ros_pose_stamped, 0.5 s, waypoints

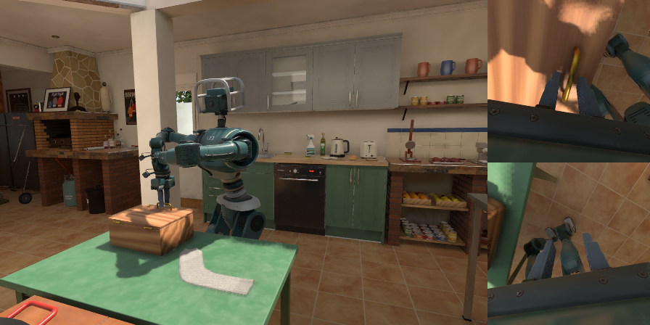R 297 -254 202, 0 0 -100, -25 -97 0, 43. L 352 37 151, -1 0 -100, -84 -55 0, 27. Base. Camera 705 1305 498, -52 -84 -13, -85 53 -1
right_pose: {position: {x: 0.2975, y: -0.2540, z: 0.2021}, orientation: {x: 0.992, y: -0.127, z: 0.000, w: 0.000}}
right_gripper: {position: 0.0430}
left_pose: {position: {x: 0.3522, y: 0.0366, z: 0.1511}, orientation: {x: 0.880, y: -0.475, z: -0.002, w: 0.002}}
left_gripper: {position: 0.0268}
base: {forward: 0.0000, left: 0.0000, turn_left: 0.000}

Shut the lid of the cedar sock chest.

right_pose: {position: {x: 0.2974, y: -0.2541, z: 0.2021}, orientation: {x: 0.992, y: -0.127, z: 0.000, w: 0.000}}
left_pose: {position: {x: 0.3372, y: 0.0258, z: 0.2422}, orientation: {x: 0.880, y: -0.475, z: -0.002, w: 0.002}}
left_gripper: {position: 0.0344}
base: {forward: -0.0001, left: 0.0001, turn_left: 0.000}
